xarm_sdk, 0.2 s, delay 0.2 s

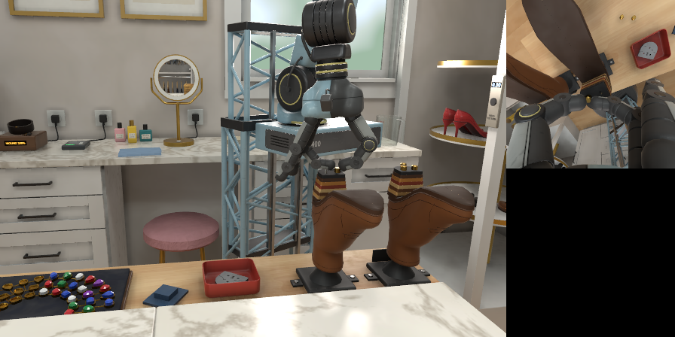R 445 -260 244, 8 5 -100, -81 -57 -10, 5, tips 0 -19 156, 30 102 174, 0 10 156, -30 95 176. Camera 987 -836 436, -80 56 -24, 57 82 1
arm.set_servo_cartesian([444.8, -260.4, 244.1, -174.5, -0.2, -55.0])
arm.set_gripper_position(29)
arm.move_thumb(0.0, -18.8, 156.0)
arm.move_index(30.3, 102.5, 173.7)
arm.move_middle(0.0, 9.8, 156.4)
arm.move_ring(-30.3, 94.6, 175.9)

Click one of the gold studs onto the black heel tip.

arm.set_servo_cartesian([445.3, -259.7, 248.9, -175.1, 0.2, -54.9])
arm.set_gripper_position(0)
arm.move_thumb(0.0, -4.3, 150.9)
arm.move_index(30.3, 108.4, 169.2)
arm.move_middle(0.0, -8.8, 149.0)
arm.move_ring(-30.3, 95.1, 175.8)
